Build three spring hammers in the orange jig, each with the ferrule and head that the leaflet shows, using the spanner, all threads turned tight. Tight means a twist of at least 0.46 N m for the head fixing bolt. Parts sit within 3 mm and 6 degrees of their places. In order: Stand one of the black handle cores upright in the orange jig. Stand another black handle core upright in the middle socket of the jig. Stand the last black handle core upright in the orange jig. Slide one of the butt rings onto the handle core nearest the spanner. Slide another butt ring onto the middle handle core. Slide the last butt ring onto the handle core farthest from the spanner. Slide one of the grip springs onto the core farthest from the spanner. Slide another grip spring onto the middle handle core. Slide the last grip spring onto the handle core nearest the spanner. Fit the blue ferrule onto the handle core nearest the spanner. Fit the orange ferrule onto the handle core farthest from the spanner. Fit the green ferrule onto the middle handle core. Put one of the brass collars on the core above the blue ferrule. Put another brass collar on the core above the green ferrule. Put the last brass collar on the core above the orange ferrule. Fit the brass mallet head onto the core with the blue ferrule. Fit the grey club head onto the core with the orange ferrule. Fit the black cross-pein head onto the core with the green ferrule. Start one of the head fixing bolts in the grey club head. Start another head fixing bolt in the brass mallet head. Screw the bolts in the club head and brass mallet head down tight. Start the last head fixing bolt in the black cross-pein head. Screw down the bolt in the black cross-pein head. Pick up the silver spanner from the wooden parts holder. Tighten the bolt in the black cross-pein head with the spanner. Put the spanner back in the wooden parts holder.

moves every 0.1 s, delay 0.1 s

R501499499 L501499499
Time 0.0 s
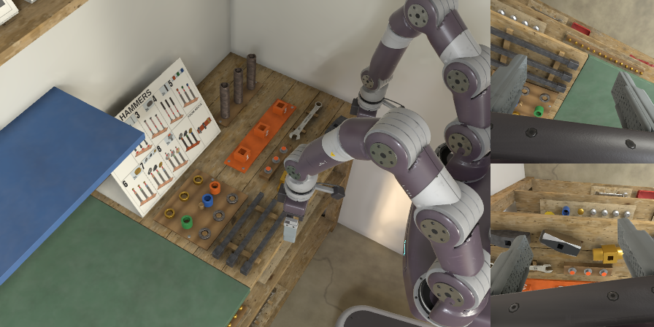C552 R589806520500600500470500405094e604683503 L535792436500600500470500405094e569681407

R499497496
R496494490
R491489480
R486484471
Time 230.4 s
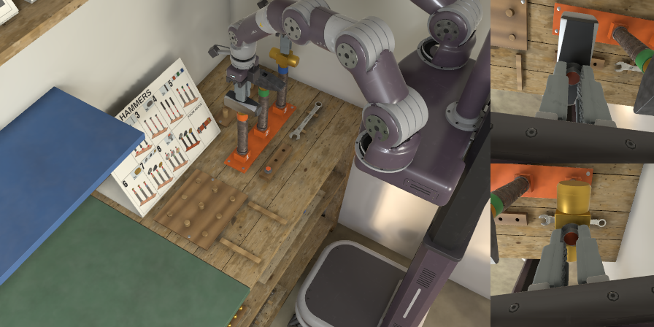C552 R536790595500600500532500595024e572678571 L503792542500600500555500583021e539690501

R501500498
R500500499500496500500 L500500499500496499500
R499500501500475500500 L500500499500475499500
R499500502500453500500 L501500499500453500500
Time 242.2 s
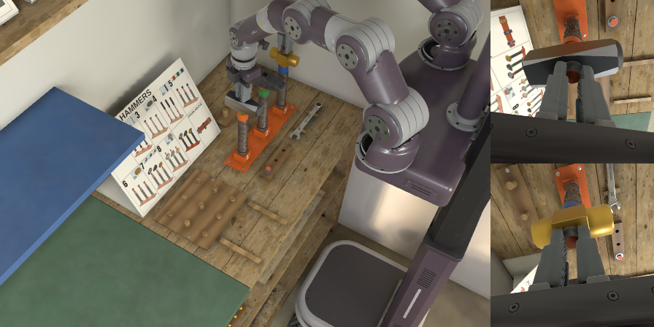C552 R535790596500600500575500433015e573680570 L503792542499600500554500416015e539690501

R500499499500560499500 L501499498500560500500
R500499499500561499500 L501499498500560500500
R501499499500560500500 L501499499500560500500
R501499499501560500500 L501499499500561500500
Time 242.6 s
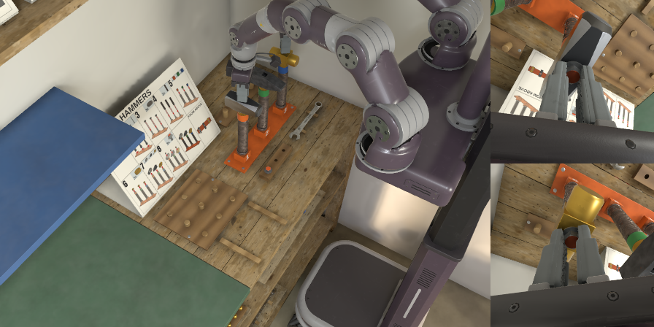C552 R535790596500600500495500400015e573680570 L503792542499600500470500405015e539690501

R501499499501560500500 L501499499500561500500
R501499499500560500500 L501499499500559500500
R501499499500560500500 L501499499499559500500
R501499499500559500500e498502500 L501499498499560500500e500505499
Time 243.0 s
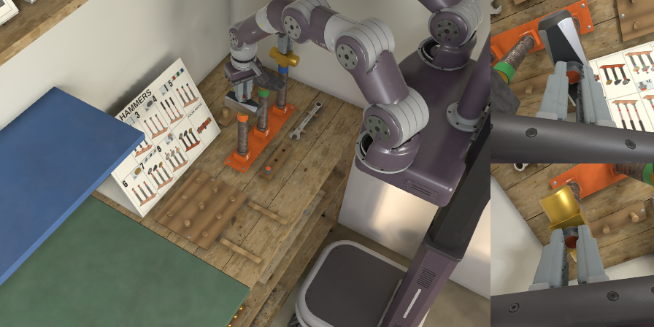C552 R535790596500600500420500440015e573680570 L503792542500600500407500463015e538690501

R500499499500560500500 L501499498500561500500
R501499499500561500500 L501499498500560500500
R501499498501560500500 L501499499500559500500
R501499499500559500500 L501499499500560500500
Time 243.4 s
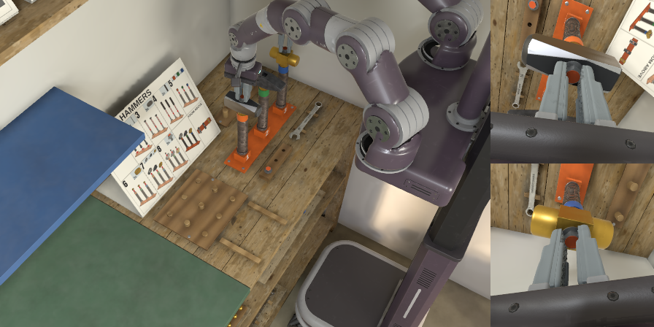C552 R535791596500600500403500525015e573680571 L503792542500600500413500549015e539690501

R501499499500560500500 L501499499500561500500
R501499499500560499500 L501499499500560501500
R501499499500559499500 L501499498500559501500
R501499499501560500500 L501499498500560500500
